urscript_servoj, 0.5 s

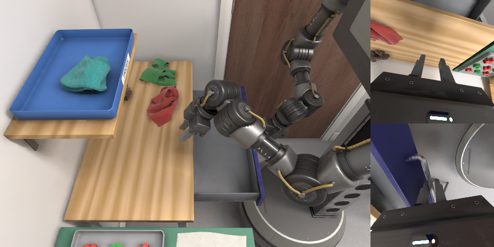R joints 11 16 -94 99 66 -75 -61, 280 -76 683, 39 0 -92, -92 0 -39, 14. L joints 30 0 -33 95 -31 -93 64, 594 50 909, 53 1 -85, -1 100 1, 35. Torso joints 811. Base. Camera 562 516 1557, 3 -61 -79, -100 -2 -2
servoj([0.1853, 0.2859, -1.6465, 1.7258, 1.1490, -1.3074, -1.0601]) # right
rq_move(222) # right
servoj([0.5157, 0.0033, -0.5768, 1.6502, -0.5327, -1.6296, 1.1144]) # left
rq_move(173) # left
set_torso([0.811])
set_base([0.000, 0.000, 0.0000])

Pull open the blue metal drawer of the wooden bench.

servoj([0.1827, 0.2846, -1.6506, 1.7226, 1.1512, -1.3052, -1.0585]) # right
rq_move(189) # right
set_base([0.000, 0.000, -0.0003])
